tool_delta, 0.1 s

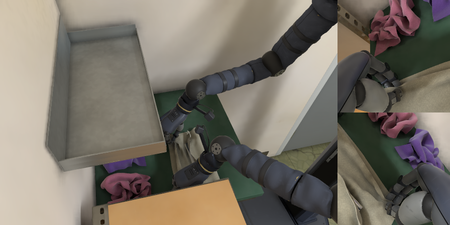R 8 804 543, -1 100 0, -84 -1 -55, 0, tips 16 42 122, 21 56 124, 4 58 124, -13 54 122, -28 56 109. L 45 804 354, -1 100 0, 92 1 40, 0, tips 16 -43 122, 21 -57 125, 4 -58 125, -13 -55 122, -28 -57 109. Camera 818, 0 76 64, 100 1 0

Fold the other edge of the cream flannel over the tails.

R500501503501500500499t503521490i499487495m500494497r500500500l500500500 L500500504499500500500t502477489i499514494m500507497r500501500l500501500
